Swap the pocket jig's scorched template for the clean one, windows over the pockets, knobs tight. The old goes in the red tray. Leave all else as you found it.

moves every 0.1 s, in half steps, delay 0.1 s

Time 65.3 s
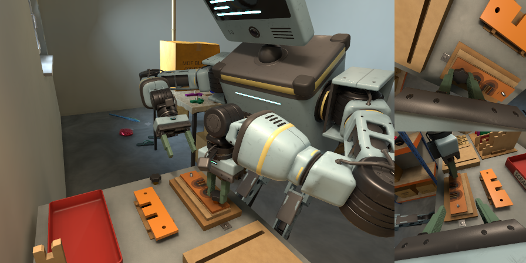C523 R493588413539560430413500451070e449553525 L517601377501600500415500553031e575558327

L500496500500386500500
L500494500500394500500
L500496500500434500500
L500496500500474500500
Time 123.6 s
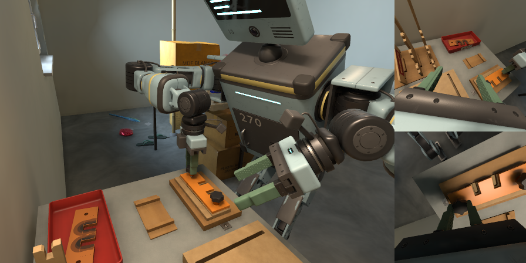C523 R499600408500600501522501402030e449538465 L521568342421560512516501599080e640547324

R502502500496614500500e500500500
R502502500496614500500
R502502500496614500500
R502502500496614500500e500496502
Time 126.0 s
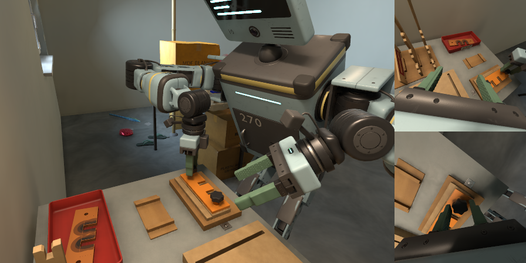C523 R500600408500600500522500597042e449537466 L521568342421560512515501599080e640547324

R500502500500424502500e500494500
R500502498500400500500
R498500498502390500500
R498500500502388502500
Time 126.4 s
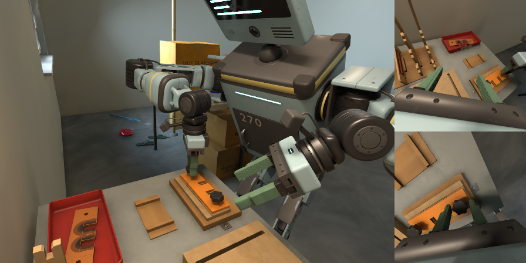C523 R500600408500600500474500596042e449536466 L521568341421560512515501599080e640547324

R500500500500388502500
R500500500500386500500e500496502
R500500500502386500500
R500500500502386500500
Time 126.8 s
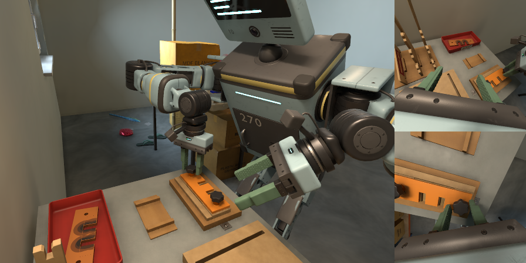C523 R500600408500600500407500536042e449536466 L521568342421560512515501599080e640546324

R500502500502388500500
R500500500500388500500
R500502500500386500500
R500502502500386502500e500496500
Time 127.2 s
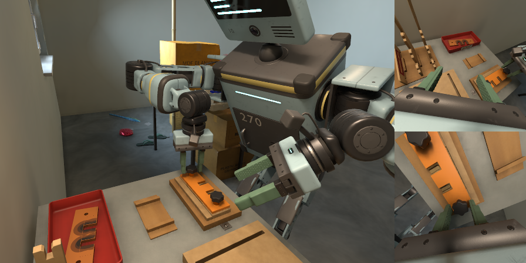C523 R500600408500600500411500455042e449538466 L521568341421560512515500599080e640546324

R500500500502386502500
R500500500502386500500
R500500500502388500500
R500502500500388500500e502498498
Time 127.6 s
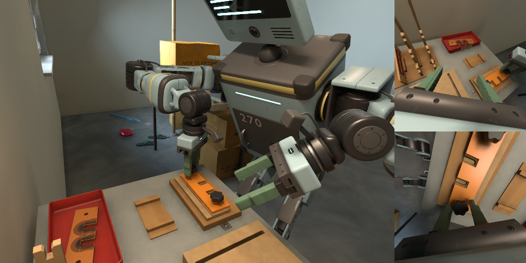C523 R500601408500600500474500403042e449538466 L521568341421560512515501599080e640547324

R500500500500388500500
R500500500502388502500
R500500500502388502500
R500500500502388500500e500500500
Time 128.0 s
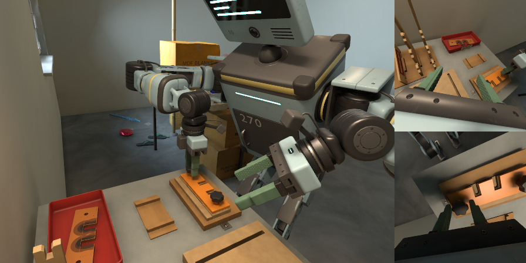C523 R500601408500600500545500411042e449538466 L521568342421560512515501599080e640547324

R500500500500388500500
R500502500500386500500
R500502500502386500500e500500500
R500500500502394502478
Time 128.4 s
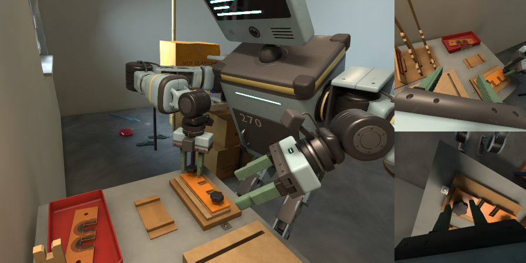C523 R500601408500600500599500483042e449538466 L521568342421560512515501599080e640547324

R500500500500432502500
R500502500500476500500
R500500500500518498500
R500500500500550500500
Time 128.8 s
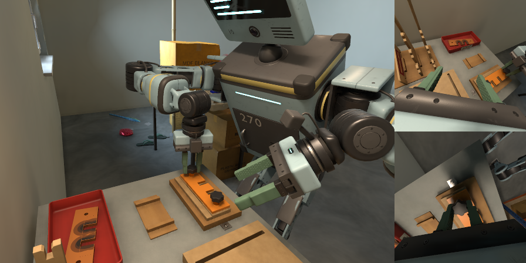C523 R499601408500600500597500523030e449538466 L521568342421560512515501599080e640547324

R500500500500580500500e498496502
R500500500498602498500
R500500500498612498500
R502500500498614498500e502498498
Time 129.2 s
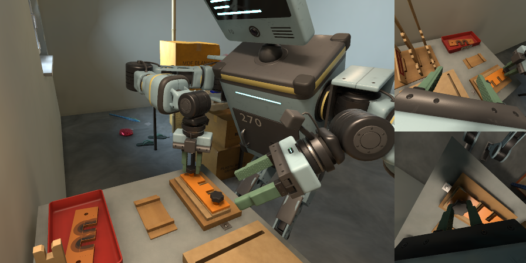C523 R499601408500600500596500471030e449538466 L521568341421560512515501599080e640547324

R502500500498614498500
R502500500496612498500
R502500500496612500500e498498504
R502500500496614500500
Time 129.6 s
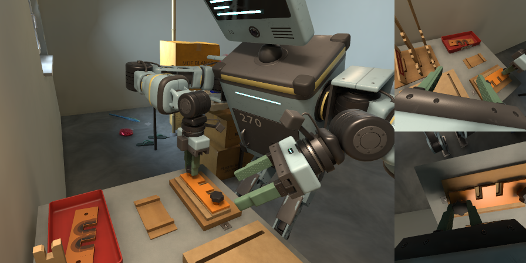C523 R499601408500600501533501406030e449538465 L521568341421560512515500599080e640547324

R502500500496614500500
R502500500496614500500e498498504
R502500500496614500500
R502500500496612500500
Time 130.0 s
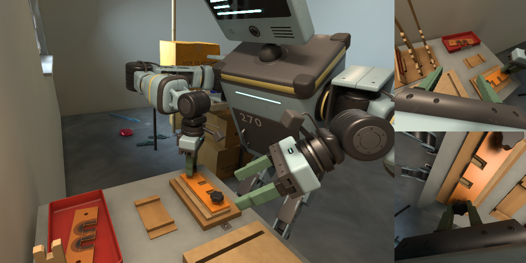C523 R499601408500600501451501413030e449538466 L521568341421560512515501599080e640546324

R502500500496612502500e498498502
R502500498498612502500
R500500498498614502500
R500500498498614502500e498496502
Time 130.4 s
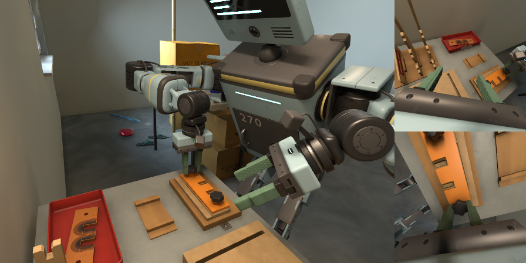C523 R499601408501600501406501467030e449538466 L521568341421560512515500599080e640547324

R500500500498614502500
R500500500498614502500
R500500498498614500500e500496500
R500500498498614500500
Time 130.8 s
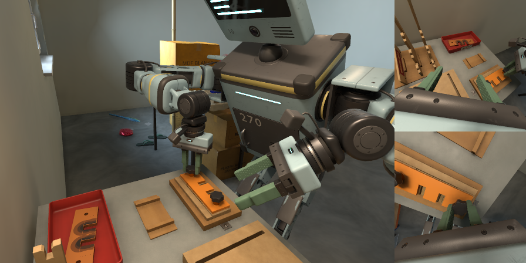C523 R500601408501600501412500548030e449538466 L521568341421560512515501599080e640547324

R500500498498612502500
R500500500498614500500
R500500500498614500500e502496498
R500500500498606502500
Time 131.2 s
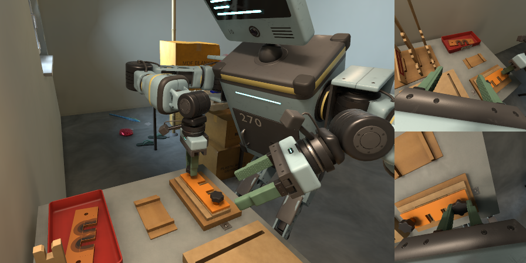C523 R500601408501600501487499599030e449538466 L521568341421560512515501599080e640547324

R500500500498566502500
R500500500498526502500
hold
hold
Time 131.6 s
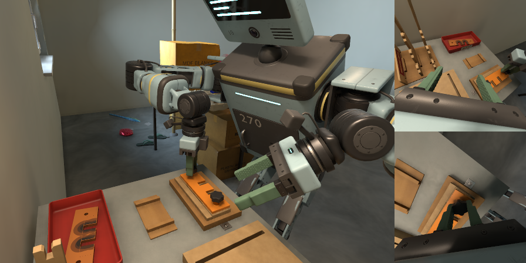C523 R500601408501600501527499596030e449537465 L521568341421560512515501599080e640547324

R500500500498496502512
R500500500498492502500
R500500500498474502500
R500500500500452500500
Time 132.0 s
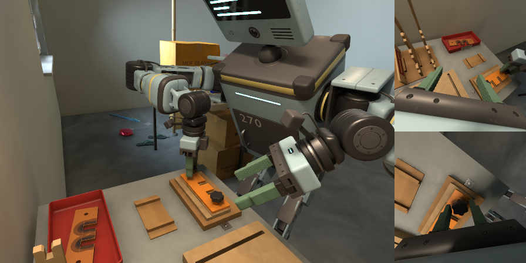C523 R500601408500600501525499597042e449537465 L521568342421560512515501599080e640547324

R500500500500422500500
R500500500500400500500e500498502
R500500500500390502500
R500500500502388502500
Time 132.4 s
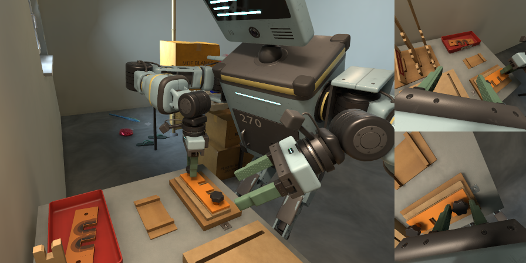C523 R500601408500600500472500596042e449538466 L521568342421560512515501599080e640547324

R500502500502386500500
R500500500502386500500e500498500
R500500500500388500500
R500500500500386500500
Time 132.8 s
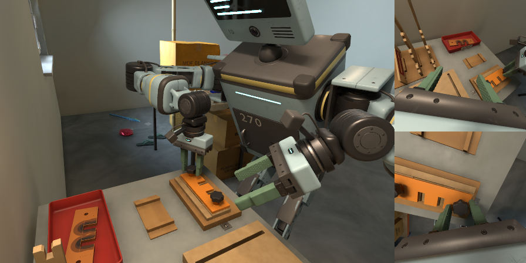C523 R500601408500600500406500534042e449538466 L521568341421560512515501599080e640547324

R500500500502386500500
R500500500502388502500e502496496
R500500500500388502500
R500500500500386500500
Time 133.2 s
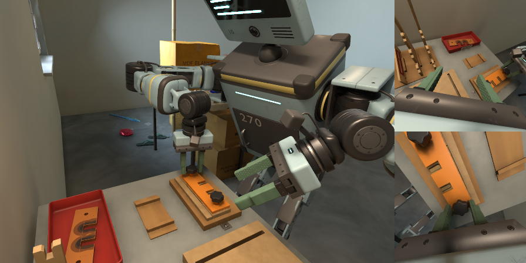C523 R500601408500600500411500454042e449538465 L521568341421560512515501599080e640547324

R500500500502386500500
R500500500502388500500e500496500
R500500500502388500500
R498500500500386500500
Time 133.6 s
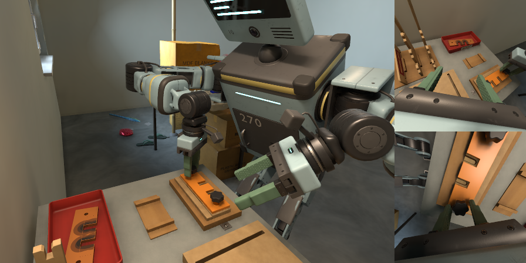C523 R500601408500600500475500403042e449538466 L521568341421560512515501599080e640547324

R500500500500386500500
R500500500502388502500e502496496
R500500500502388502500
R500500500502388500500
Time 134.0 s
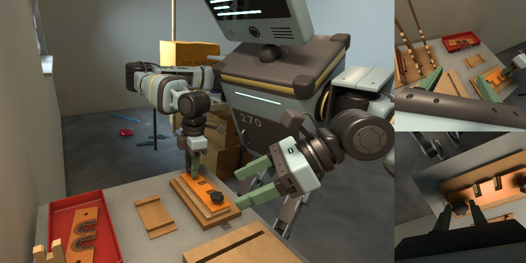C523 R499601408500600500555500416042e449538466 L521568342421560512515501599080e640547324

R500500500500388500500
R500500500500388500500e500496502
R500500500502386502500
R500500500502394502478
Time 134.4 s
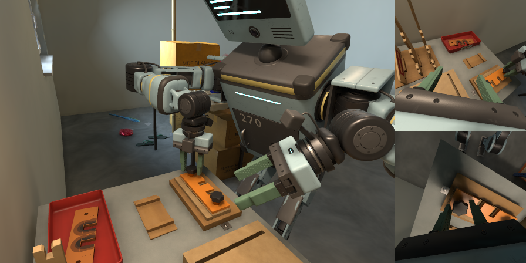C523 R499601408500600500599500484042e449538466 L521568342421560512516501599080e640546324

R500502500500430500500
R500500500500476500500
R500500500500520500500
R500500500500554500500
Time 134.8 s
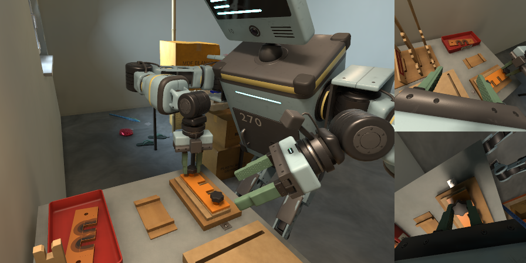C523 R499601408500600500597500525030e449539466 L521568342421560512515501599080e640547324

R500500500500584500500e502494496
R500500500498604500500
R500500500498612500500
R500500500498612498500
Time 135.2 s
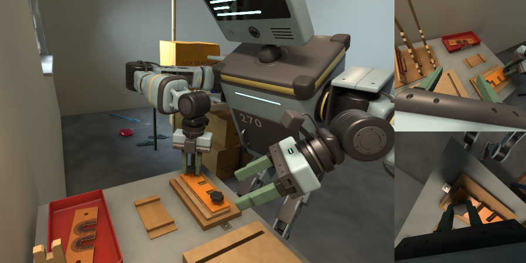C523 R499601408500600500592500460030e449538466 L521568341421560512515501599080e640547324

R500500500498612498500e500496502
R500500500498614500500
R500500500496614500500
R500500500496612500500
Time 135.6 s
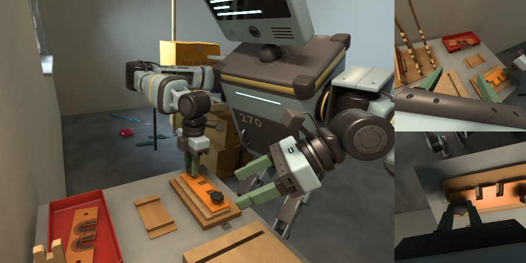C523 R499601408500600501542501409030e449538465 L521568341421560512515501599080e640547324

R500500500496614500500e498498504
R500500500496614500500
R500500500496614500500
R500500500496614500500e500496502
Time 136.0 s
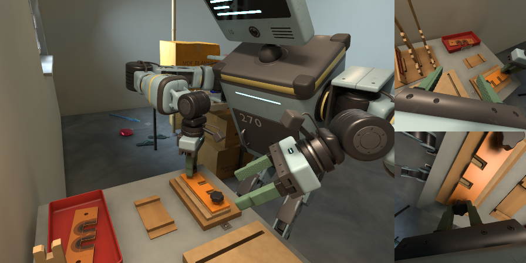C523 R499601408500600501461501408030e449538466 L521568341421560512515501599080e640547324

R500500500498612502500
R500500500498612502500
R500500500498614502500
R500500500498614502500e500494500
